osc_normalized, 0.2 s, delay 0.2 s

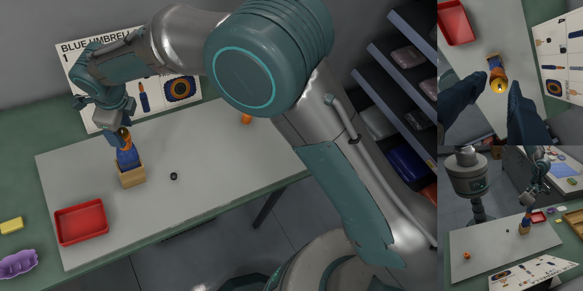R 672 80 291, 11 -18 -98, 58 -79 21, 42. Base. Camera 219 310 1015, 30 -43 -85, -69 -71 12

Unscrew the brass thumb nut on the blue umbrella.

[0.000, 0.000, 0.000, 0.000, 0.000, 0.000, 0.07, 0.000, 0.000, 0.000]
